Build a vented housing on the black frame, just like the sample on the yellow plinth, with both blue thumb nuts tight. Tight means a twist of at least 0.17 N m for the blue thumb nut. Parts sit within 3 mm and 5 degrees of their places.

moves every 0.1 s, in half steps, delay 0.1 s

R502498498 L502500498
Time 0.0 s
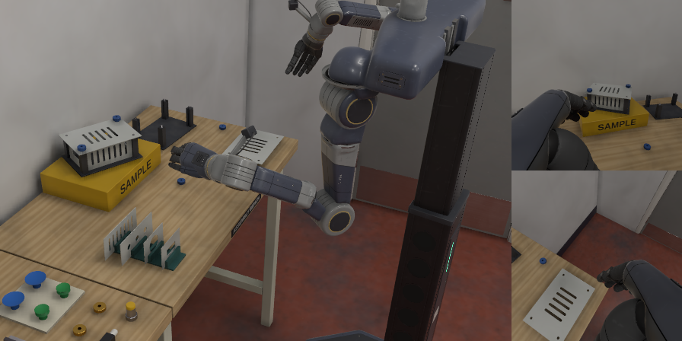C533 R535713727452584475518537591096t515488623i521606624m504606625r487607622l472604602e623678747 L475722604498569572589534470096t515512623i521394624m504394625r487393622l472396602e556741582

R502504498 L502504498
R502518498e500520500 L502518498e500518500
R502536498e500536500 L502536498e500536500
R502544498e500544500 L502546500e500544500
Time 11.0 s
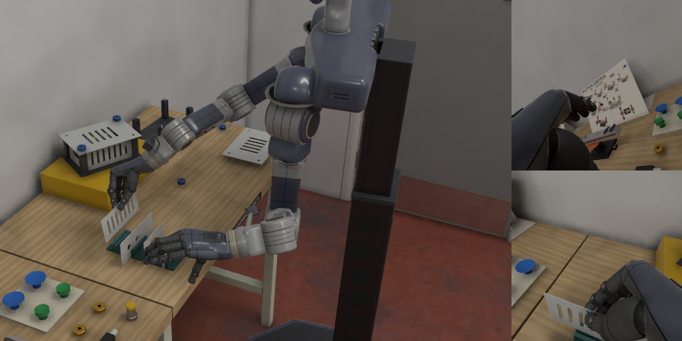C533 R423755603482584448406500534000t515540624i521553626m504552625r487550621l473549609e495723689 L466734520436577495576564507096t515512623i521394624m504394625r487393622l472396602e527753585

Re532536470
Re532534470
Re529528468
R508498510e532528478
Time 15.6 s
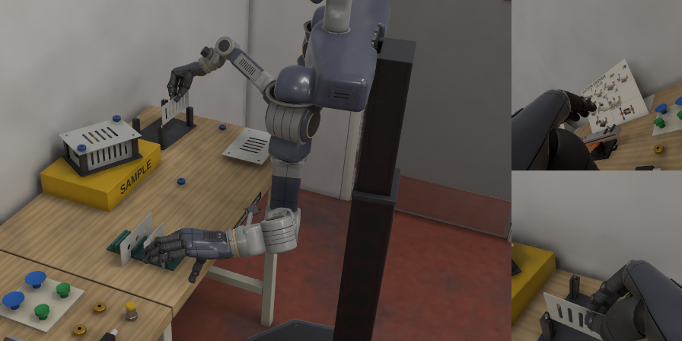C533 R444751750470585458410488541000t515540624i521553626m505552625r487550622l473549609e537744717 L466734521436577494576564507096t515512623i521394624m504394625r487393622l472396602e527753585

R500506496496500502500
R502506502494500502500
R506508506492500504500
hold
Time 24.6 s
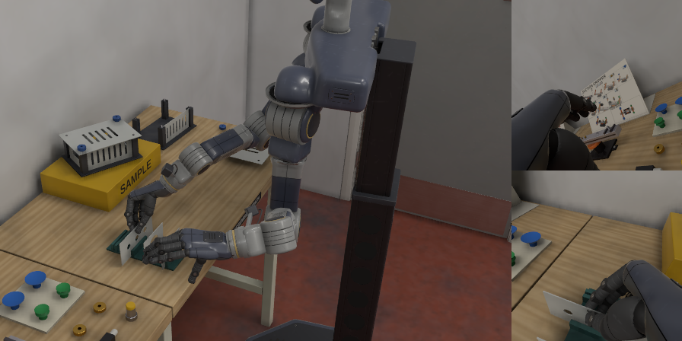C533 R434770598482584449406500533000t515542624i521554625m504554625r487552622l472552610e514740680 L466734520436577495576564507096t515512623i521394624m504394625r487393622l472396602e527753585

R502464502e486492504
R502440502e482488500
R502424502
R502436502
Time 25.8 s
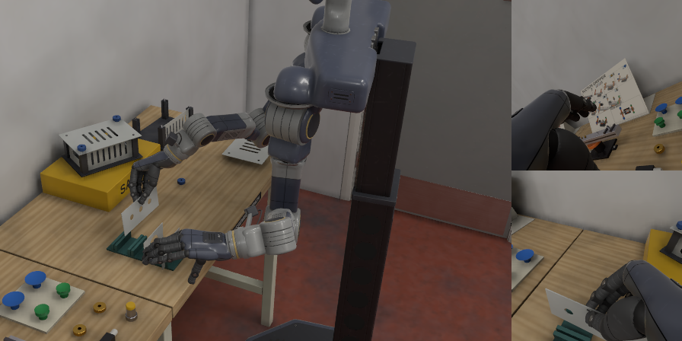C533 R436754608481584448406500534000t515542624i521555625m504553625r487551621l472552610e514741685 L466734520436577495576564507096t515512623i521394624m504394625r487393622l472396602e527753585

R526482606500502502500r500499499e561528543
R526482604i499494498e563524535
R526482604500500502500e566522525
R526482606t500508497e566520515
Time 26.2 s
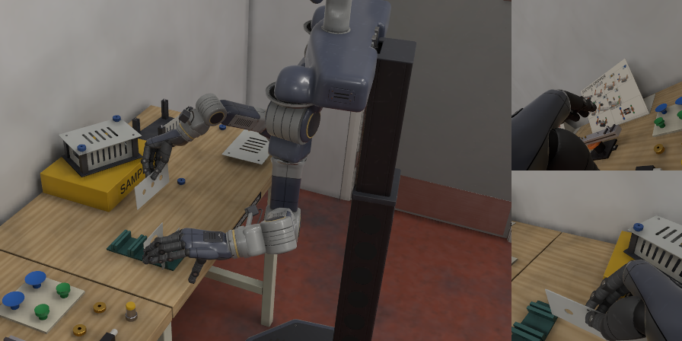C533 R441750631479583448406498535000t515542624i521555625m504554625r487551621l472552610e528747694 L466734520436577495576564507096t515512623i521394624m504394625r487393622l472396602e527753585

R526482608500500502500e560516507
R524484608498502502500e552512503
R520484606498502502500r500499500
R516484606500500502500
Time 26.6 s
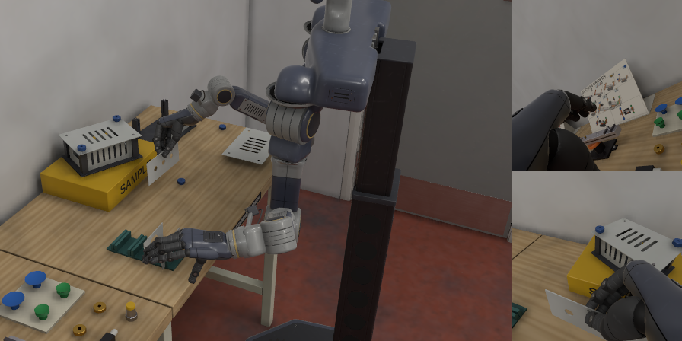C533 R446746658477582447407497536000t515541624i521555625m504553625r487551621l472552610e542751696 L466734521436577495576564507096t515512623i521394624m504394625r487393622l472396602e527753585

R512486606500500502500
R510488608
R504488608500500502500
R500490608
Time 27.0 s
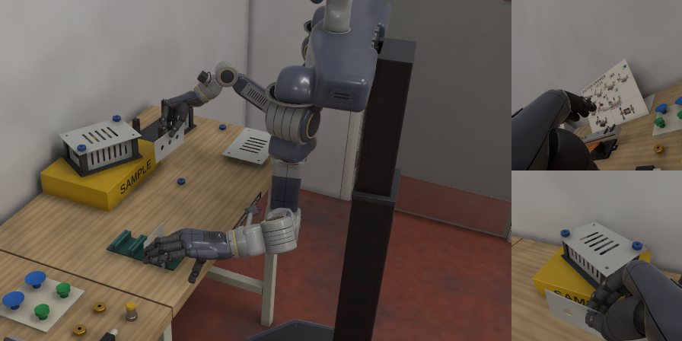C533 R448744678476582447407496536000t515541624i521555625m504553625r487551621l472552610e546752697 L466734521436577495576564507096t515512623i521394624m504394625r487393622l472396602e527753585

R496492608500502502500
R492494606
R484496606500502502500
R480496604
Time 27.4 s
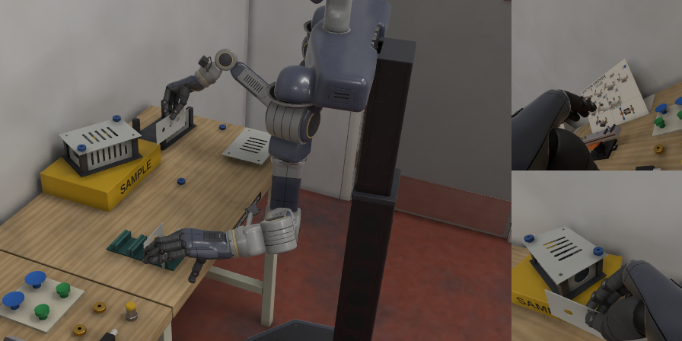C533 R445742705474581447407494536000t515541624i521555625m504553625r487551621l472552610e543750704 L466734521436577495576564507096t515512623i521394624m504394625r487393622l472396602e527753585

R474498602500502502500e475474556
R468500603
R464502601500502502500
R460502599
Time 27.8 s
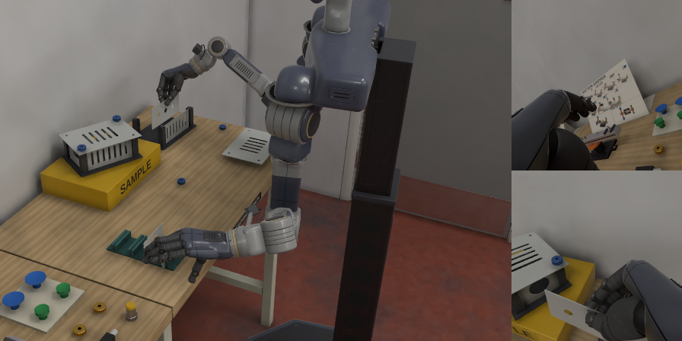C533 R439742725474581447407494537000t515541624i521555625m504553625r487551621l472552610e537744715 L466734521436577495576564507096t515512623i521394624m504394625r487393622l472396602e527753585

R460502597500500502500
R460502597500502504500
R460504597
R459508591
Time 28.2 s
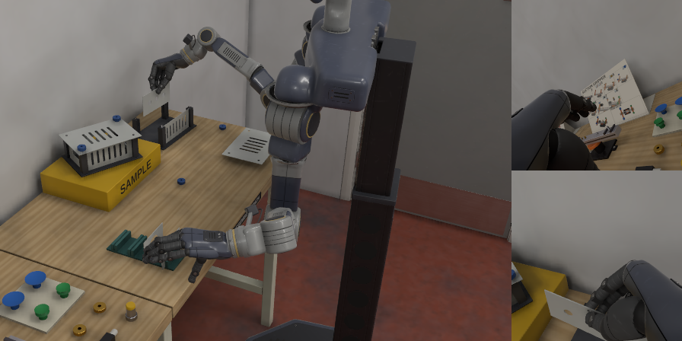C533 R428743750472580447408492537000t515541624i521555625m504554625r487551621l472552610e528735727 L466734521436577495576564507096t515512623i521394624m504394625r487393622l472396602e527753585

R469522566
R483532540
R494524516
R500506502
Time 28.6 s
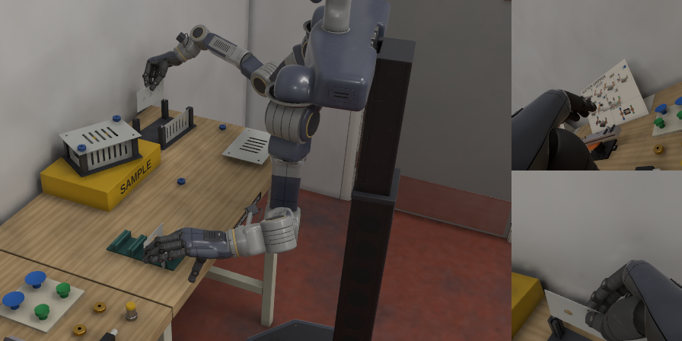C533 R422749763472580447408492537000t515541624i521555625m504554625r487551621l472552610e520724734 L466734521436577494576564507096t515512623i521394624m504394625r487393622l472396602e527753585

hold
Rt499508498r501498499
hold
R502498498500500502500
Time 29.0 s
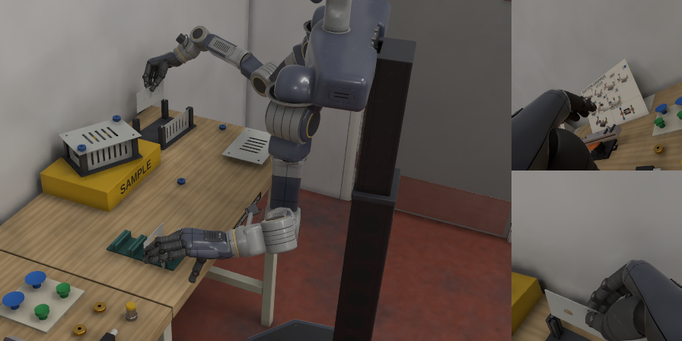C533 R422749763471580447408492538000t515541624i521555625m504553625r487551621l472552610e520724733 L466734521436577494576564507096t515512623i521394624m504394625r487393622l472396602e527753585

R502502498500502502500
R502508500500504502500
R502512498
R502514498500502500500
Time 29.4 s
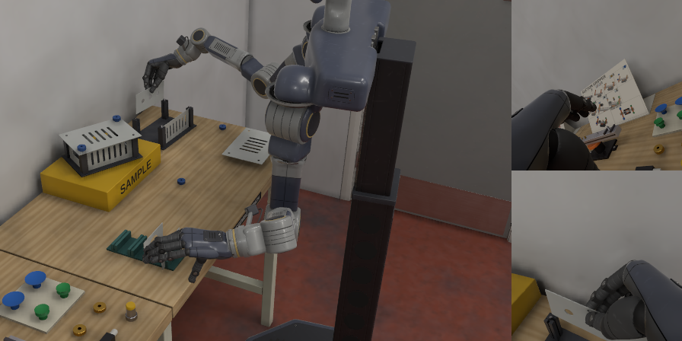C533 R422750764469580448408491539000t514541625i521555625m504554625r488551621l472552610e521725733 L466734521436577494576564507096t515512623i521394624m504394625r487393622l472396602e527753585

R502510500
R502506502502500500500
R502504500506500498500
R500504494508500496500
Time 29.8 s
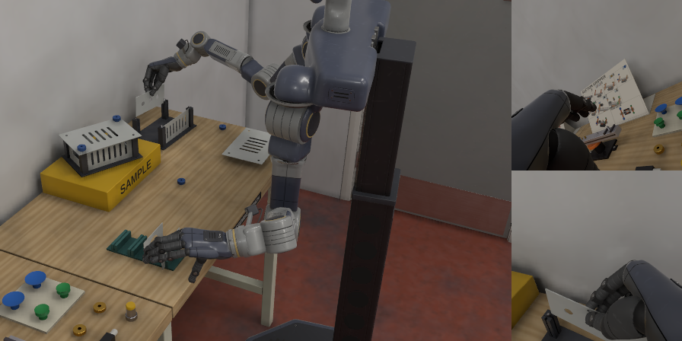C533 R422753764469580448409491540000t514541625i521555625m504554625r488551621l472552610e521725732 L466734521436577494576564507096t515512623i521394624m504394625r487393622l472396602e527753585

R500504492508500496500
hold
hold
hold
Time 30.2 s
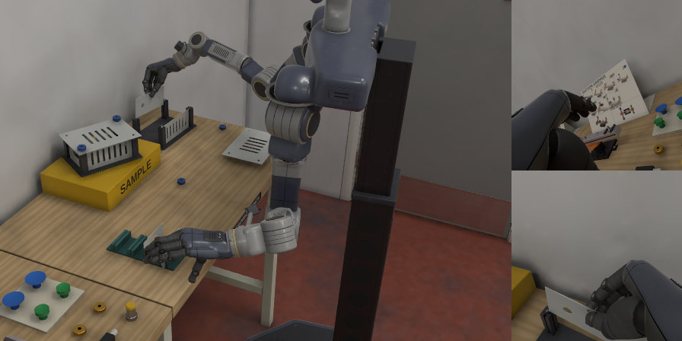C533 R422754763471583452409491539000t514541625i521555625m504554625r488551621l472552610e521726732 L466734521436577494576564507096t515512623i521394624m504394625r487393622l472396602e527753585

hold
Rt500508497m500499500r500499500
R502498496
hold
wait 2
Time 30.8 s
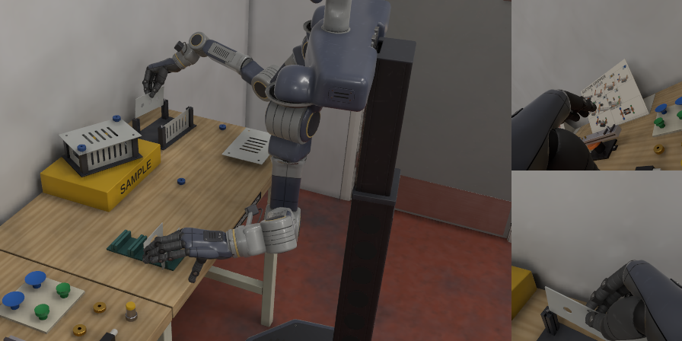C533 R422754763471583452409491539000t514541625i521554625m504554626r488551622l472552610e521726731 L466734521436577494576564507096t515512623i521394624m504394625r487393622l472396602e527753585

R502486498
R502476498
R504470500
R504472500
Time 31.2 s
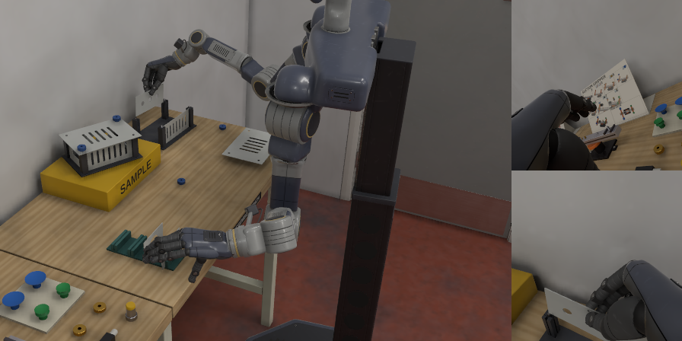C533 R422751763471583452409491539000t514541625i521554625m504554626r488551622l472552610e521726732 L466734521436577494576564507096t515512623i521394624m504394625r487393622l472396602e527753585

R502482500
R502492498
hold
hold
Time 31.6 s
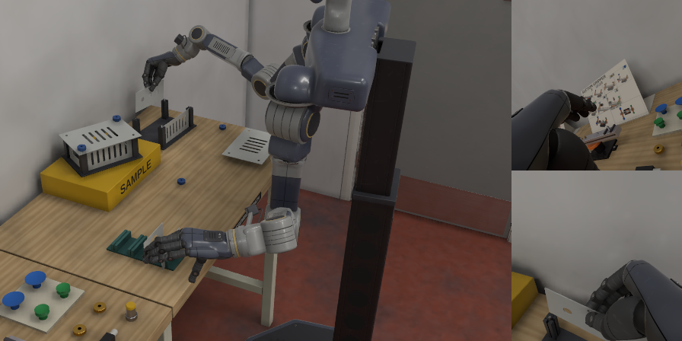C533 R422748763471583452409491539000t514541625i521554625m504554626r488551622l472552610e521725732 L466734521436577494576564507096t515512623i521394624m504394625r487393622l472396602e527753585

R500498498502498496500
R500500500502496492500
hold
hold
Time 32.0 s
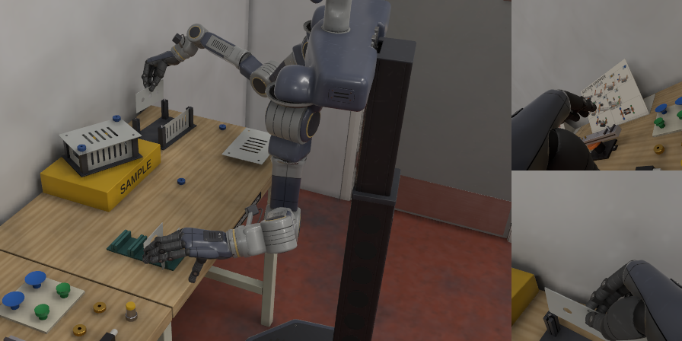C533 R422749763475584452408494538000t514541625i521554625m504554626r488551622l472552610e520724733 L466734521436577494576564507096t515512623i521394624m504394625r487393622l472396602e527753585

hold
R504504498500500502500
R504512498498502504500
R502514500
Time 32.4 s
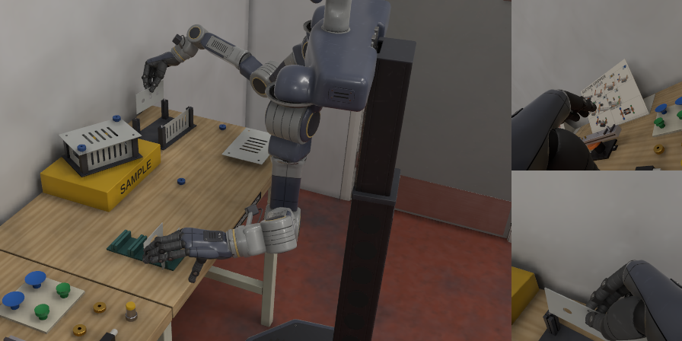C533 R422750763475584452408494538000t514541625i521554625m504554626r488551622l472552610e520724733 L466734521436577494576564507096t515512623i521394624m504394625r487393622l472396602e527753585

R502514500
R502508500502500500500
R502504500504500498500
R502504498508500496500
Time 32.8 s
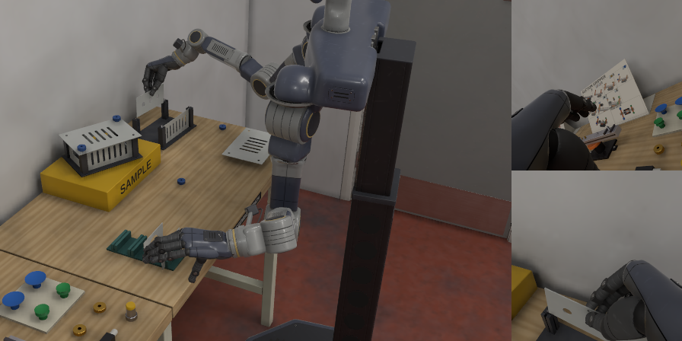C533 R422753763474584452408493538000t514541625i521554625m504554626r488551622l472552610e520725732 L466734521436577494576564507096t515512623i521394624m504394625r487393622l472396602e527753585

R500504494508500496500
R500502494506500498500
Rt501508497m500499499
hold
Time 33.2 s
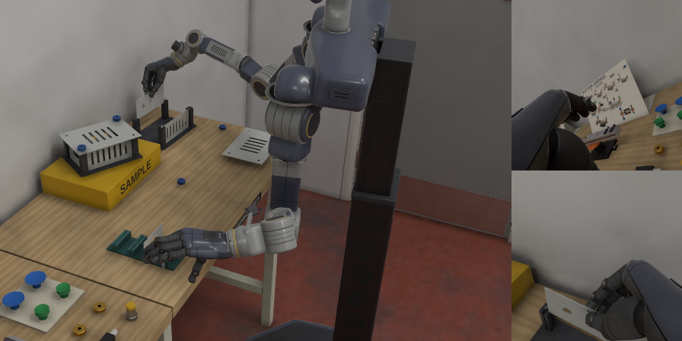C533 R421754763476587457408493538000t514541625i521554625m504554626r488551622l472552610e520725732 L466734521436577494576564507096t515512623i521394624m504394625r487393622l472396602e527753585

hold
R502512498502500500500
R502526496
R502538496502502500500e506508498
R502544498
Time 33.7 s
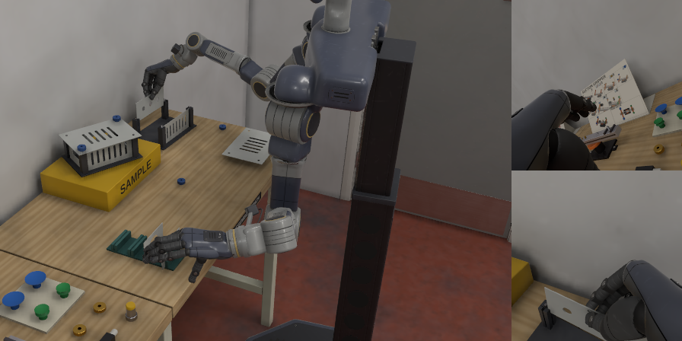C533 R421757763476587457408493538000t515541624i521554625m504553625r488551622l472552610e520726731 L466734521436577494576564507096t515512623i521394624m504394625r487393622l472396602e527753585

R502544500
R502540498
R502530498
R502520498t500506498i500496499
